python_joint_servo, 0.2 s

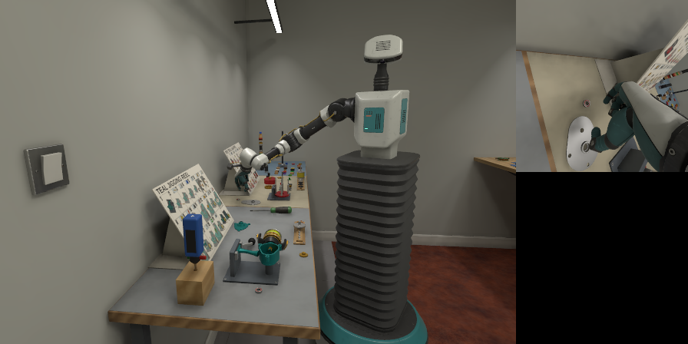R joints -11 59 93 29 -99 110, 283 -620 862, -12 9 -99, -35 -94 -5, 34, tips 17 14 112, 16 81 115, 6 43 74, -10 40 66, -22 39 60. Torso joints 390. Base. Camera 1449 421 1300, -76 -61 -21, -62 78 -2
arm.servo_j([-0.192, 1.029, 1.622, 0.514, -1.736, 1.927])
arm.gripper.move(0.034)
arm.move_thumb(0.017, 0.014, 0.112)
arm.move_index(0.016, 0.081, 0.115)
arm.move_middle(0.006, 0.043, 0.074)
arm.move_ring(-0.010, 0.040, 0.066)
arm.move_little(-0.022, 0.039, 0.060)
torso.move(0.390)
base.move(0.000, 0.000, 0.000)

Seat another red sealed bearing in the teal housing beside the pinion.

arm.servo_j([-0.213, 1.019, 1.596, 0.469, -1.691, 2.081])
arm.gripper.move(0.021)
arm.move_thumb(0.016, 0.023, 0.107)
arm.move_index(0.017, 0.071, 0.108)
arm.move_middle(0.006, 0.043, 0.075)
arm.move_ring(-0.010, 0.041, 0.066)
arm.move_little(-0.021, 0.038, 0.059)
